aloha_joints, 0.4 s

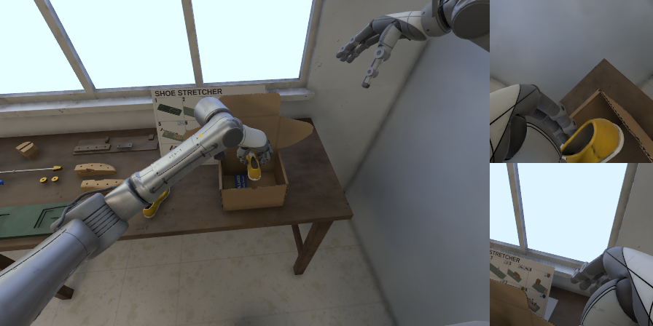R joints 40 75 -16 118 83 -68 57, 630 -320 482, 0 50 -87, 100 0 0, 104, tips 9 -10 133, 25 112 135, 6 113 135, -11 113 131. L joints 48 14 -46 92 53 -71 -28, 631 -96 185, 19 1 -98, -2 100 1, 28, tips 15 -29 134, 25 -72 135, 7 -74 135, -12 -72 131. Torso joints 858. Base. Head -7 49. Camera 134 -12 754, 65 -8 -75, -12 -99 0
[0.839, 0.242, -0.811, 1.605, 0.928, -1.246, -0.488, 0.27, 0.015, -0.029, 0.134, 0.025, -0.072, 0.135, 0.007, -0.074, 0.135, -0.012, -0.072, 0.131, 0.698, 1.310, -0.279, 2.052, 1.441, -1.192, 0.995, 1.00, 0.009, -0.010, 0.133, 0.025, 0.112, 0.135, 0.006, 0.113, 0.135, -0.011, 0.113, 0.131, 0.858, 0.000, 0.000, 0.000, -0.118, 0.850]

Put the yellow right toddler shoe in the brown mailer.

[0.891, 0.216, -0.868, 1.543, 0.952, -1.181, -0.478, 0.13, 0.015, -0.050, 0.128, 0.024, -0.062, 0.132, 0.006, -0.067, 0.133, -0.012, -0.069, 0.131, 0.696, 1.309, -0.280, 2.055, 1.438, -1.191, 0.997, 1.00, 0.009, -0.010, 0.133, 0.025, 0.112, 0.135, 0.007, 0.113, 0.135, -0.011, 0.113, 0.131, 0.859, 0.000, 0.000, 0.000, -0.118, 0.850]
